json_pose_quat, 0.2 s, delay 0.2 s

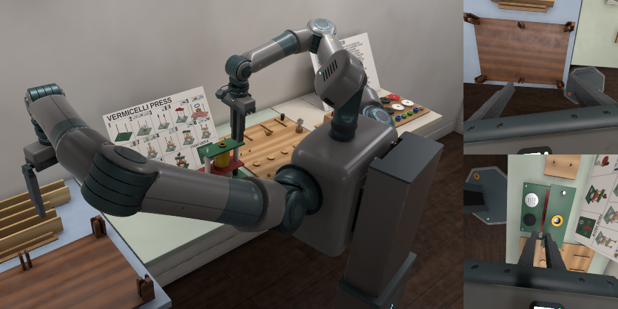R 505 -148 206, -1 -1 -100, 98 -22 -1, 20. L 501 520 340, 0 0 -100, 0 -100 0, 128. Base. Camera -373 969 1080, 52 -65 -56, -77 -64 3
{"right": {"position": [0.505, -0.148, 0.206], "rotation": [0.001, -0.781, -0.625, 0.006], "gripper": 0.020}, "left": {"position": [0.501, 0.520, 0.340], "rotation": [0.000, 1.000, 0.000, -0.001], "gripper": 0.128}, "base": [0.000, 0.000, 0.000]}

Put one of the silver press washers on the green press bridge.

{"right": {"position": [0.555, -0.068, 0.210], "rotation": [0.001, -0.781, -0.625, 0.000], "gripper": 0.014}}
